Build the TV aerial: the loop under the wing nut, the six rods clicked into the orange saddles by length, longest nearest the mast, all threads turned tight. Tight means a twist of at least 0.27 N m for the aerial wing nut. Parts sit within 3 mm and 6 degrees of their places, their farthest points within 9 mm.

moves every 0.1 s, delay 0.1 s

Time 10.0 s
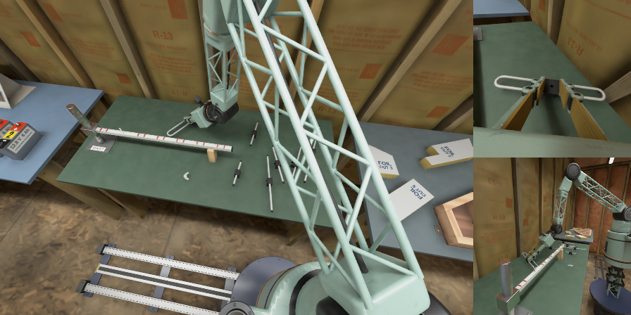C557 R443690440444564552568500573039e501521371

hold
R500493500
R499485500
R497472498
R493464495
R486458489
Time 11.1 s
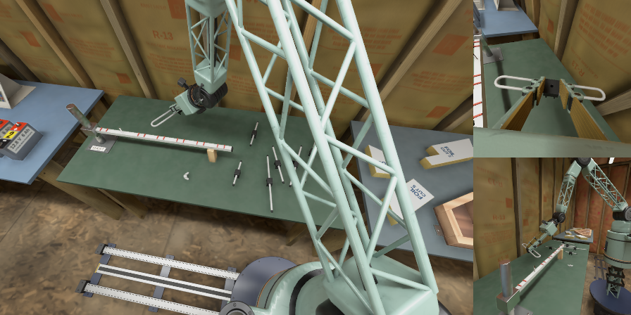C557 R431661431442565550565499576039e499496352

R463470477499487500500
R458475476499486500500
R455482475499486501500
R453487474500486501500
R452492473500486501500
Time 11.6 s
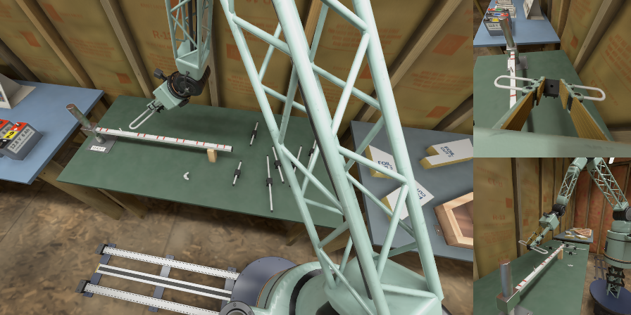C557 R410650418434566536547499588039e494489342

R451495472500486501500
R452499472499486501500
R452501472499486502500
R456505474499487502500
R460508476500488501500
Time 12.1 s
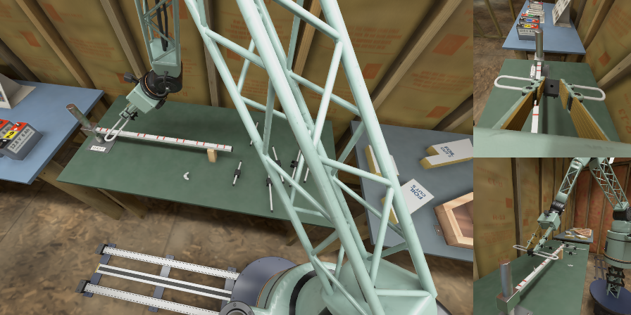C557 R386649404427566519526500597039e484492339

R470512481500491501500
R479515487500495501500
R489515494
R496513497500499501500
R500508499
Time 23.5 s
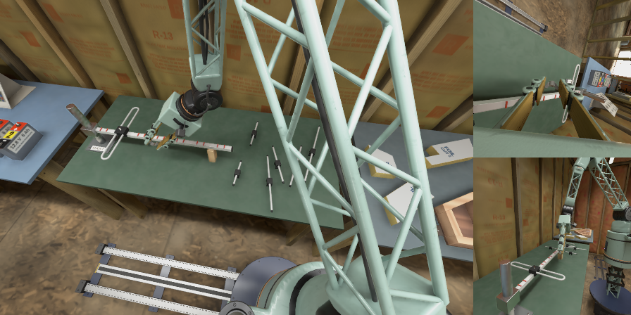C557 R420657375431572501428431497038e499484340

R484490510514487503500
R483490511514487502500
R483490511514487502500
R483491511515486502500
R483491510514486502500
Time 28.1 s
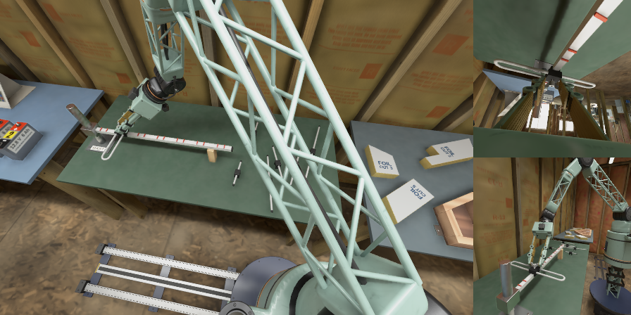C557 R380661399423564493509500400040e481508352

hold
hold
hold
hold
hold
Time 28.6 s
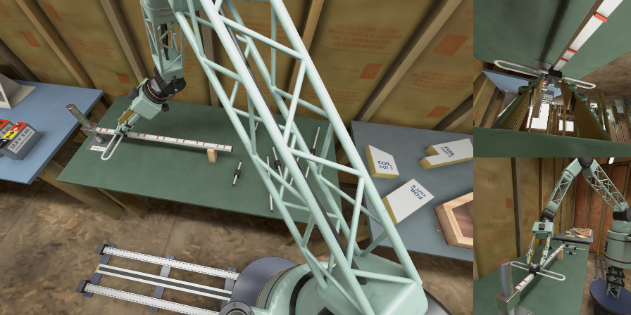C557 R380661399423564493509500400052e481508352

R504497501500500496500
R508494501500500491500
R509492500501500486500
R508494500502500483500
R505496500502500482500
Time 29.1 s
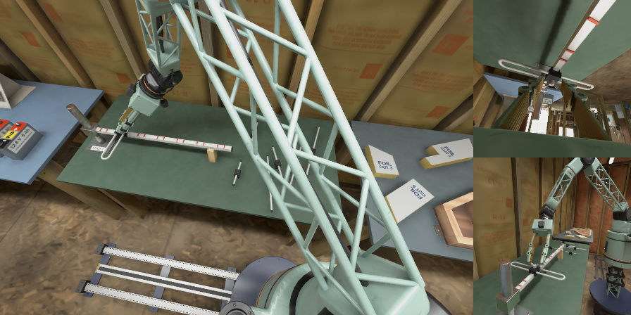C557 R383659399432573493509500400052e480502346

R504496501502500483460
R502498500502500483460
R500499500502500483460
R499499500502500483460
R498501500502500483500
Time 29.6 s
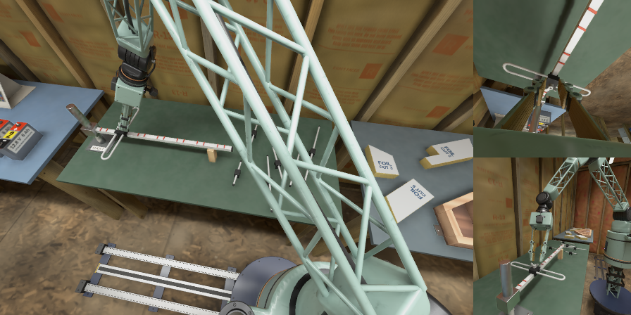C557 R384658399455589495510500400020e474499338

R497501500502501482500
R496501499502501481500
R496502500503500480500
R497503500503500480500
R497503500503500483500
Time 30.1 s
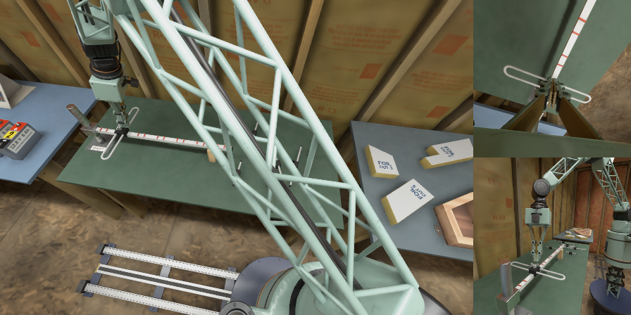C557 R383658399484599498510499400000e462505333

R498503500502500487500
R498502500502500492500
hold
hold
hold
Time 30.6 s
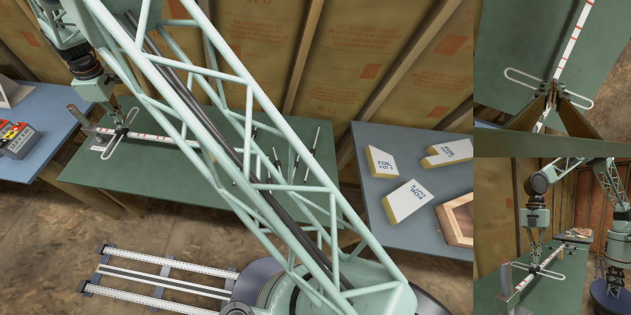C557 R382659399500600500510500400000e456511332

R500500498
R496500489
R491500481499501499500
R483500480
R477501487
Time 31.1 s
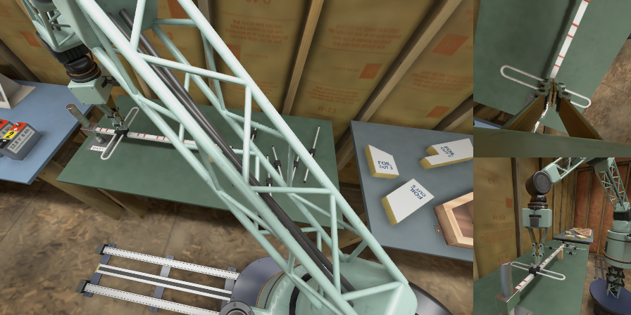C557 R380659394500600500509500400000e453510329

R473501496
R473500505
R479500516
R487501521
R498501525
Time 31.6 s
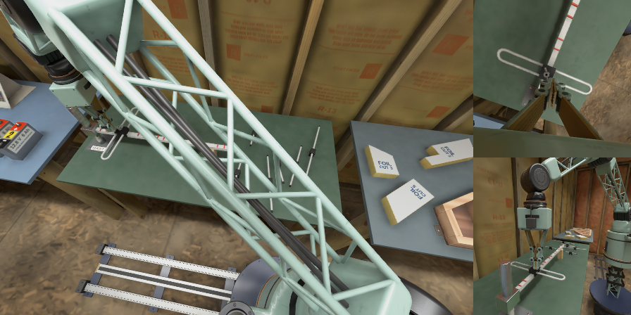C557 R368659396501600499509499400000e447520330

R509501524
R519500519
R526501511
R528500501
R527499492
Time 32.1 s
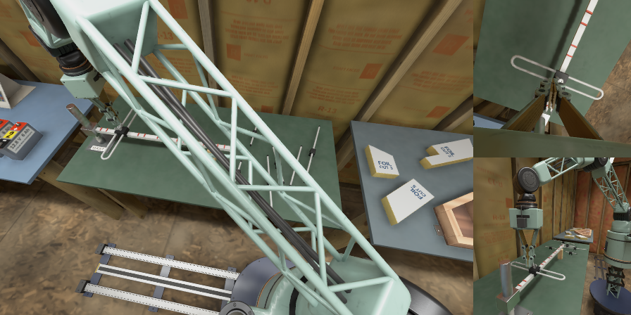C557 R375659405500600499509499400000e453518335

R519499482
R510499477
R498500475
R488500477
R479500484
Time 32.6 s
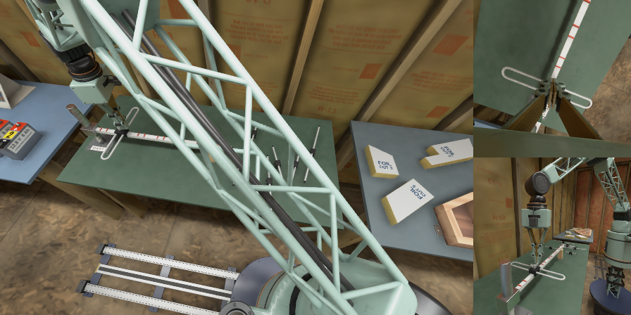C557 R380659395500600500509500400000e454510329

R473501491
R471501502
R475501511
R485500520
R493501524
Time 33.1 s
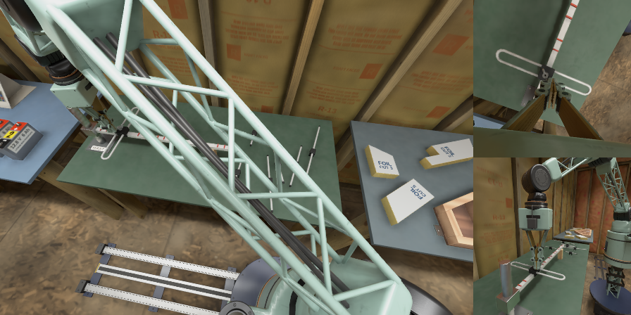C557 R368659395502600499509499400000e447519330

R504501525
R514501522
R524500514
R528500505
R527499495
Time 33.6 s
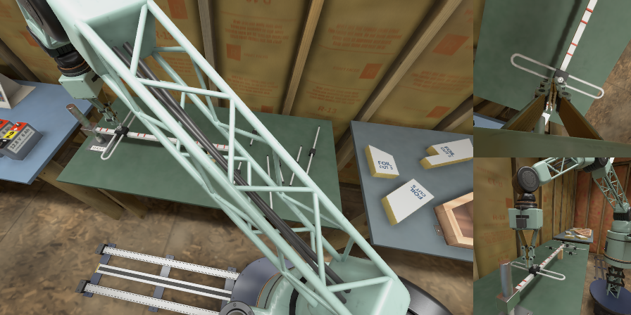C557 R374660404501600499509499400000e452519335

R523498487
R514500479
R504500476
R492500476
R482500480
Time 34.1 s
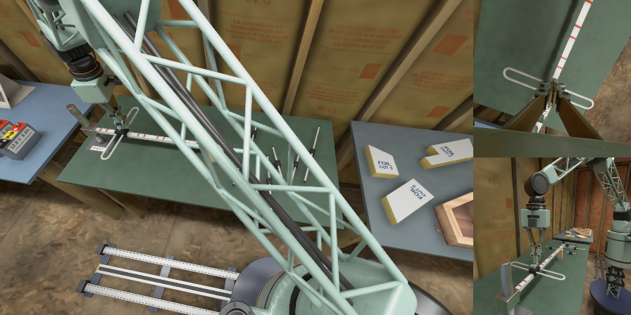C557 R381659396499600500509500400000e454509330

R475501488
R471501497
R474500508
R480500516
R489501522
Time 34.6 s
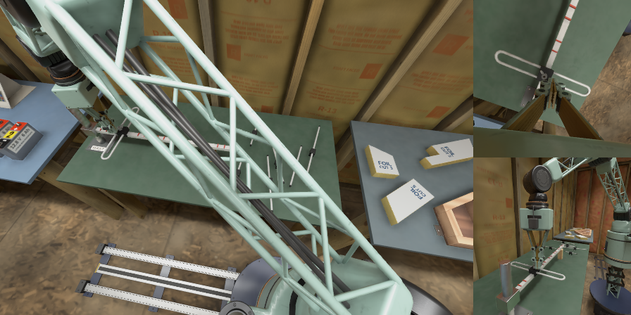C557 R369659394501600500509499400000e447518329

R499501525
R511501524
R520500519
R526500509
R529500500
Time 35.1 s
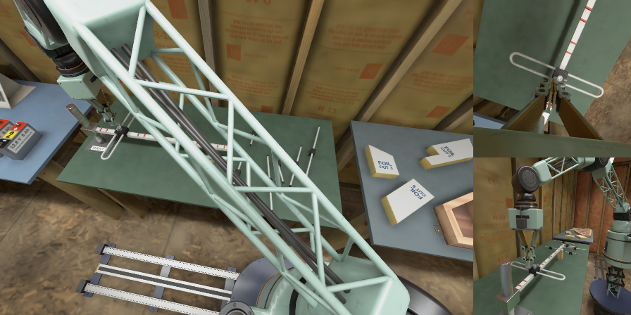C557 R372660404501600499509499400000e451520335

R526499490
R518499482
R507500477
R498500475
R486500478
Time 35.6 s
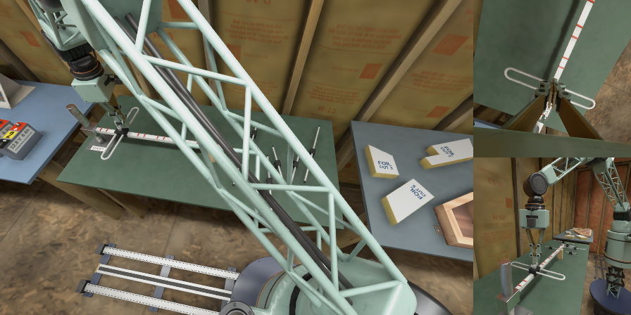C557 R381660397499600500509500400000e455510330

R478500484
R473501494
R472501503
R477501513
R484501520
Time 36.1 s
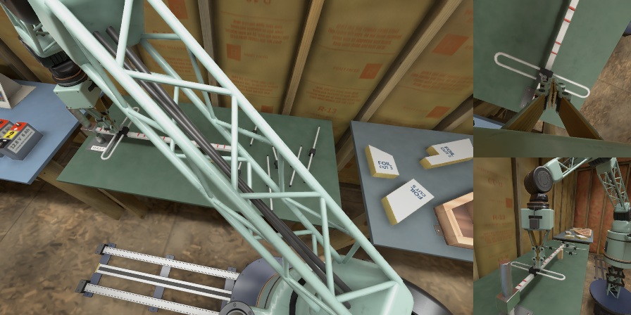C557 R371659393501600500509500400000e449515328

R495501524
R506501525
R517500521
R524500513
R527500503
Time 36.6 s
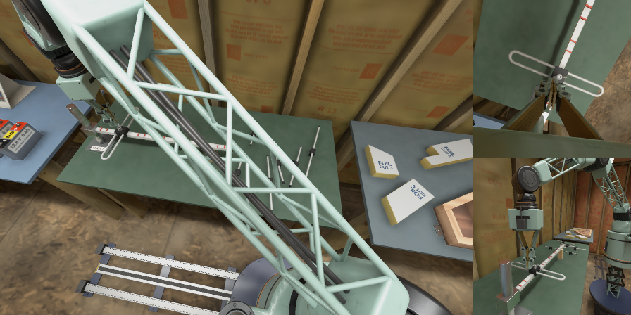C557 R371660404501600499509499400000e450521335

R527500496
R517499495
R506499497
hold
hold
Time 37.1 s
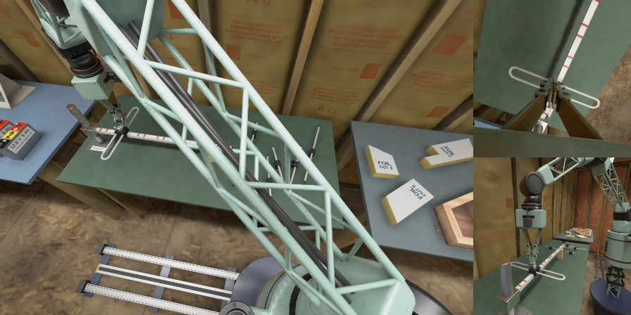C557 R380660403500600500509500400000e454515334

R500495500
R499490499
R495488495
R489492491500500500540
R486498488500500500540
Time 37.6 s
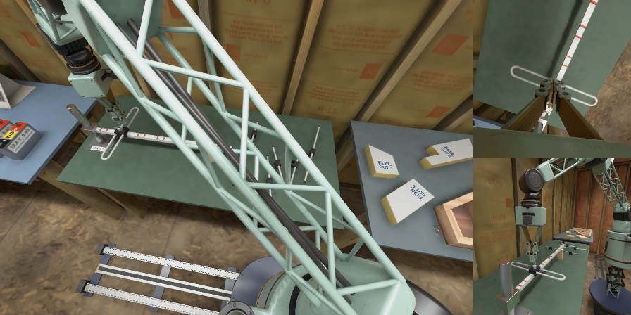C557 R379656402500600500509500400000e454513333

R487500489500500500540
R493501493500500500540
R497500497500500500532
hold
R500500500
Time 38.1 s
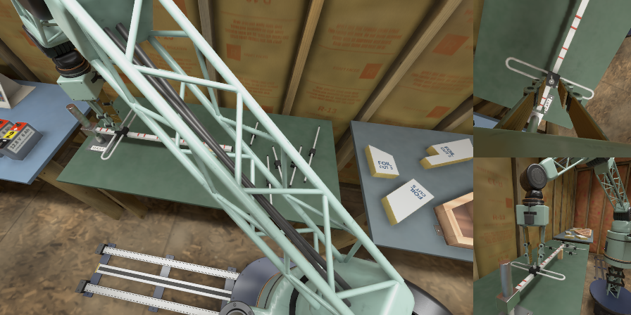C557 R374656398500600500509500400046e452514330

hold
hold
hold
R500509500
R500517501500500500460
R499516501500500500460
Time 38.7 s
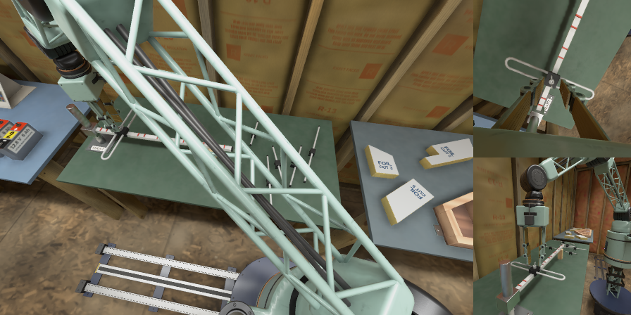C557 R375659398500600500509500400046e451516331

R499506500500500500460
R500499500500500500460
R500500500500500500470
hold
R500500499500502500500
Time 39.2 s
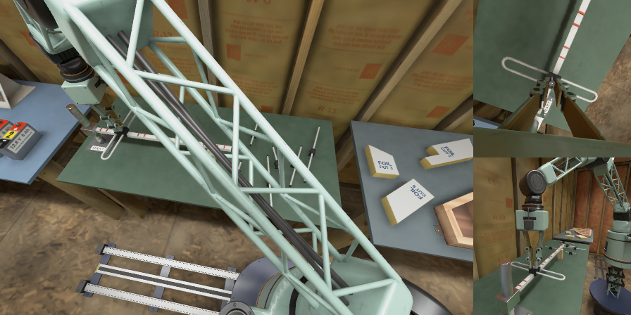C557 R374661399501600500509500400015e451517332

R500500499500516500500
R500500499500532500500
R500500499500541500500
R500500499500543500500
R500500499500543500500
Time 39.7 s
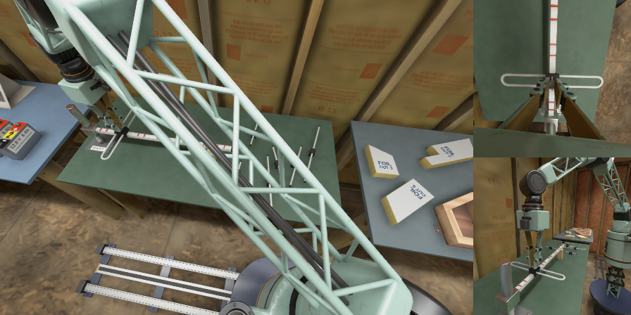C557 R374661399500600500458500409015e451517332

R500500499500543500500
R500500499500543500500
R500500499500543500500
R500500498500543500500
R500500498500543499500
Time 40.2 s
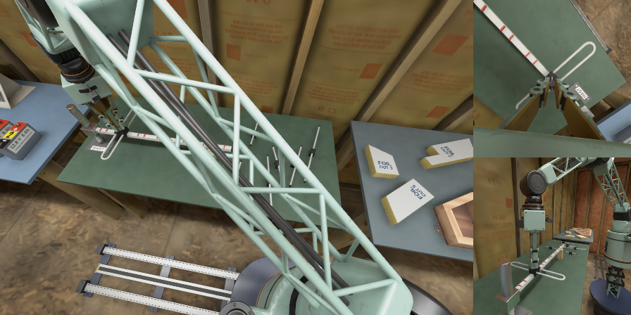C557 R374661399500600500407500464015e451516332

R499500498500543499500
R499500498500543500500
R499500499500543501500
R499500499500543501500
R499500499499543500500
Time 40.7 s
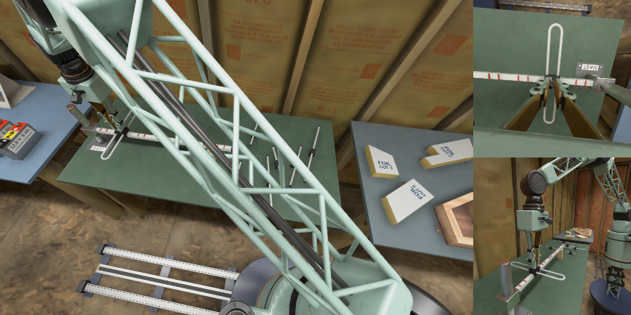C557 R375661399500600500405500530014e451516331

R499500499499536500500
R499500499500521500500
hold
hold
hold
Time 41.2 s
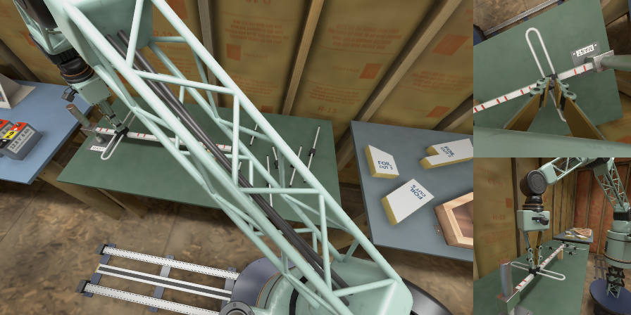C557 R375661399501600500423501563014e451516332

R499500499500502501532
hold
hold
hold
hold
hold
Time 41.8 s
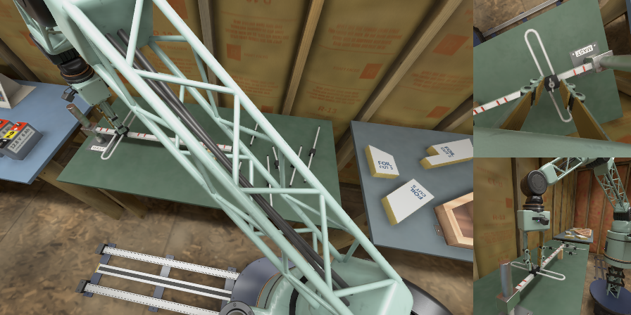C557 R374661398500600500424500565047e451516331

hold
hold
R500492500
R501483500
R505474500500501500500
R512472500499502501500
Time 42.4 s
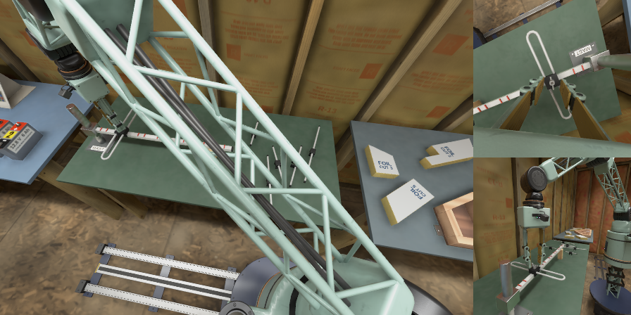C557 R375655398500600500424500565047e453512330

R525475499499504502500
R538478498499505503496
R549484497498507504500
R554490496498508505500
R557495496497509506500
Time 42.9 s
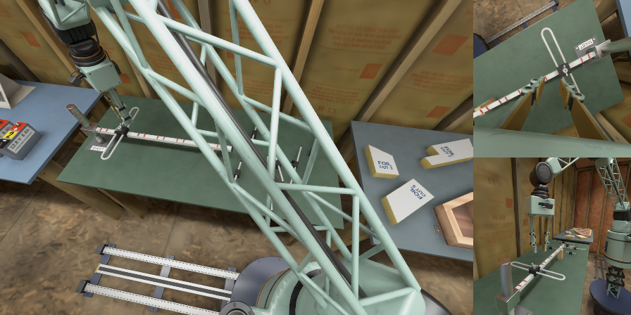C557 R395645397493600500431495573043e469494328

R558497496497509506500
R558499497497509505500
R558500496497509505500
R557502496497509505500
R558503497497509504500
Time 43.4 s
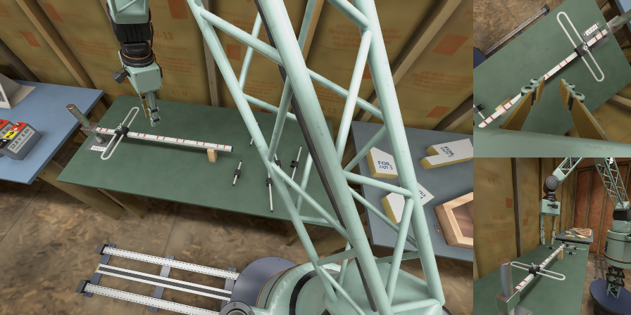C557 R424645395480598499445490583043e491479329

R557504496498509504500
R556506496498509504500
R556506496498508505500
R557507497497508505500
R557508496497509505500
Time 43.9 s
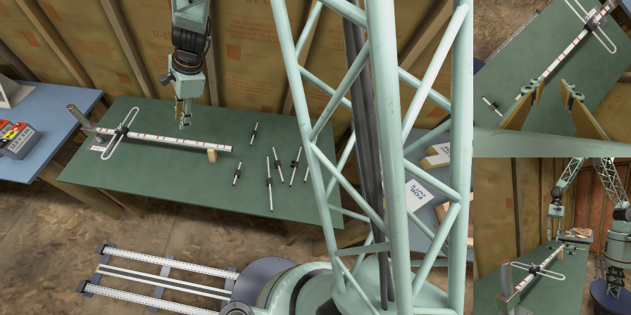C557 R454648394469595500460487591043e511472331

R556509496497509505500
R556510496498509504500
R557510496498508504500
R556510495498508505500
R556511496498509505500
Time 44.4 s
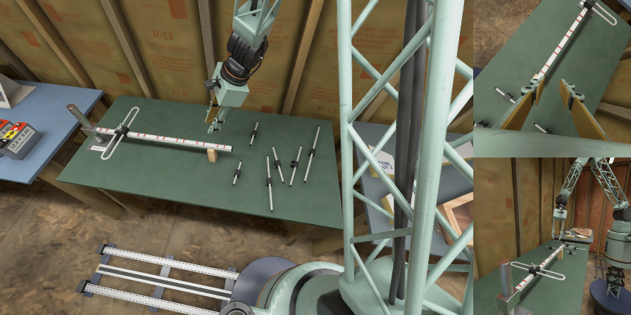C557 R483652392459591503477486596043e531470336

R556511496498509505500
R556512496497509504500
R556513496497509504500
R556513496498509505500
R556512496498508505500
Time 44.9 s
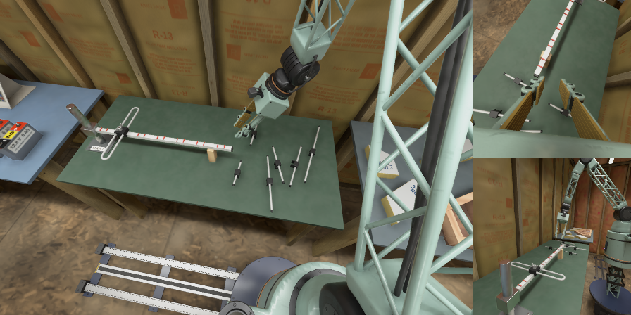C557 R512658390450587508494488599043e555474344

R556512496498508505500
R555513496498509505500
R556513496498509505500
R556513496498509505500
R556513496498509505500
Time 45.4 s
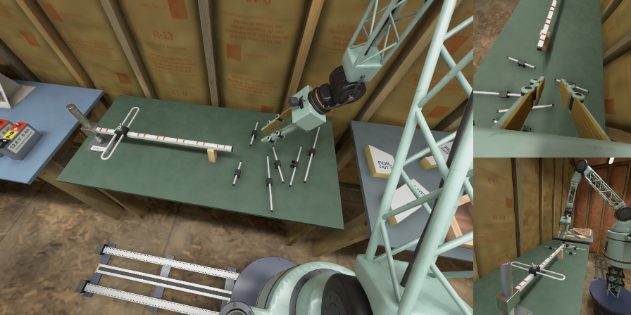C557 R541664388443581514511491599043e583481349

R556513496498509505500
R556513497498509505500
R555513497498509505500
R555514497498509504500
R555515496498509504500
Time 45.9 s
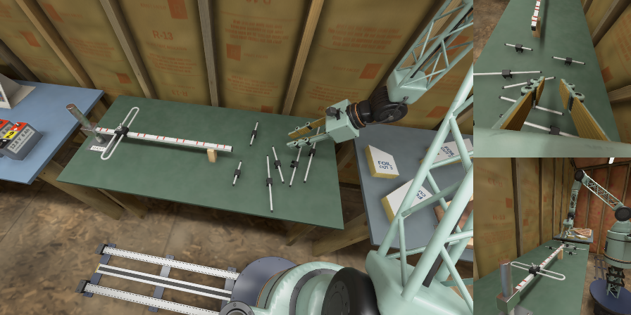C557 R569671386437575521528496596043e613492349

R555514496498509505500
R553514497499507504500
R548513497499505502500
R538513498499503500500
R527514500
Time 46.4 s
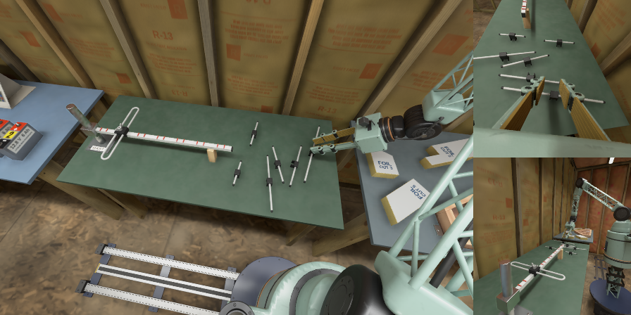C557 R595678385434570527538500592043e637503344

R513514501
R503512502
R499507501
R499503500
hold
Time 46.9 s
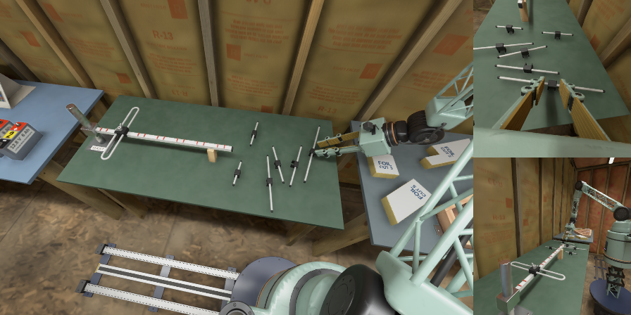C557 R598683385435571527538500592043e640507345

hold
R498505502
R497510503
R496514504501500501500
R497514503
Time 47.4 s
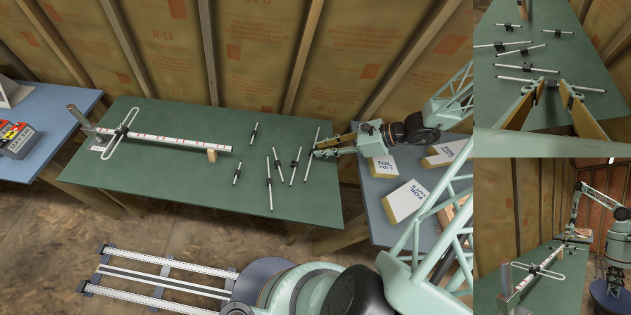C557 R597686386435571527538500592043e640510347

R497512502
R498508501
R499503500500501499500
hold
hold
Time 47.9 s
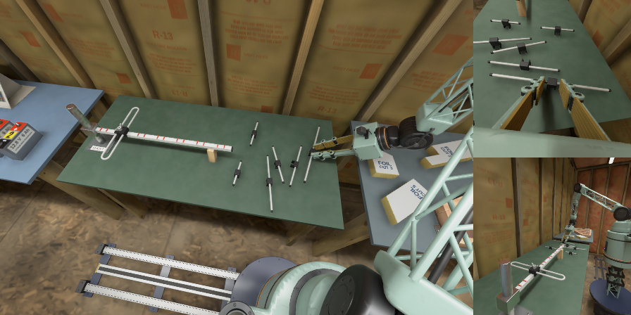C557 R597690386435571528539500592043e641513349

R500500500500500500460
R500500500500500500460
R500500500500500500460
R500501500500500500468
hold
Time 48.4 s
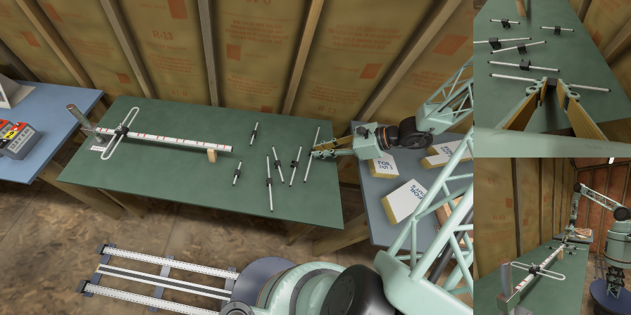C557 R597690387435571528539500592027e641513349

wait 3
R500493500
R499484500
R493476500
R485473501500499500500
R470474502
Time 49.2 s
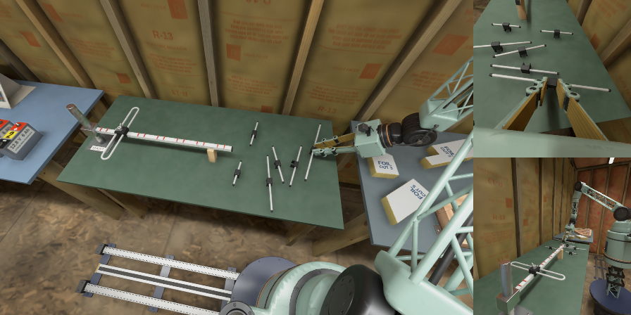C557 R595683386435571528539499592027e636505346

R457476502
R447480502500498501500
R445482502
R444483503500498502500
R443484503500498502500
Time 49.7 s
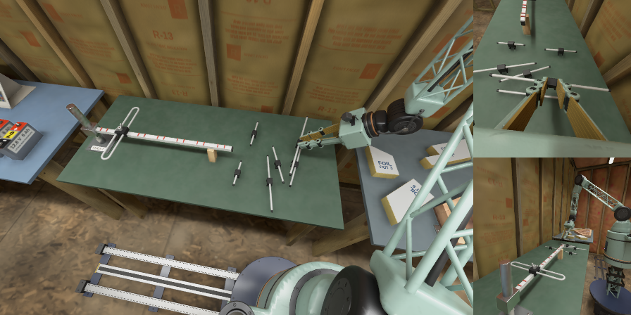C557 R571672387436572526537500593027e615494350

R443484503
R443485503501498501500
R443486503501498502500
R442487503500497502500
R443487504
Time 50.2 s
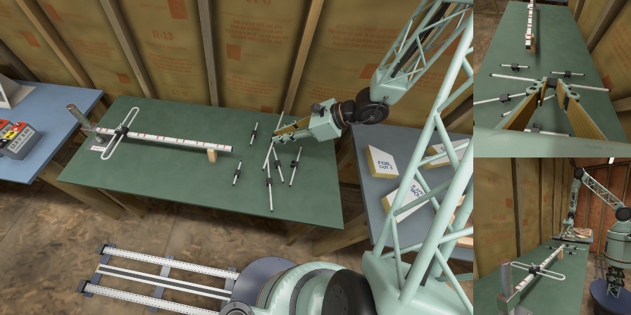C557 R542664389435572524535500594027e589486353

R443486504501498501500
R443487504
R443488504501498502500
R442488504
R442489505500498502500
